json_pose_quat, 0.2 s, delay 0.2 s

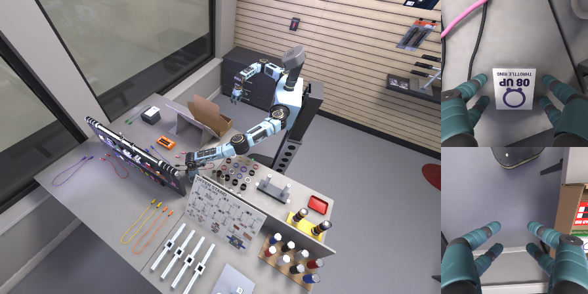R 413 -157 942, 5 -3 -100, 35 94 -1, 36, tips 19 -27 130, 19 26 130, -19 25 130, -19 -25 130. L 506 560 795, 0 0 -100, -69 72 0, 76, tips 18 46 131, 19 -46 131, -19 -46 131, -19 46 131. Base. Camera 174 1103 1930, 17 -59 -79, -95 -31 3
{"right": {"position": [0.413, -0.157, 0.942], "rotation": [0.026, 0.177, 0.984, -0.010], "gripper": 0.036, "thumb": [0.019, -0.027, 0.130], "index": [0.019, 0.026, 0.130], "middle": [-0.019, 0.025, 0.130], "ring": [-0.019, -0.025, 0.130]}, "left": {"position": [0.506, 0.560, 0.795], "rotation": [0.001, 0.374, -0.928, 0.001], "gripper": 0.076, "thumb": [0.018, 0.046, 0.131], "index": [0.019, -0.046, 0.131], "middle": [-0.019, -0.046, 0.131], "ring": [-0.019, 0.046, 0.131]}, "base": [0.000, 0.000, 0.000]}

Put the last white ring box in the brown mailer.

{"right": {"position": [0.414, -0.160, 0.942], "rotation": [0.026, 0.169, 0.985, -0.012], "gripper": 0.041, "thumb": [0.019, -0.029, 0.132], "index": [0.019, 0.029, 0.131], "middle": [-0.019, 0.029, 0.131], "ring": [-0.019, -0.029, 0.132]}, "left": {"position": [0.507, 0.561, 0.795], "rotation": [0.000, 0.373, -0.928, 0.001], "gripper": 0.075, "thumb": [0.018, 0.043, 0.131], "index": [0.019, -0.044, 0.131], "middle": [-0.019, -0.044, 0.131], "ring": [-0.019, 0.044, 0.131]}}
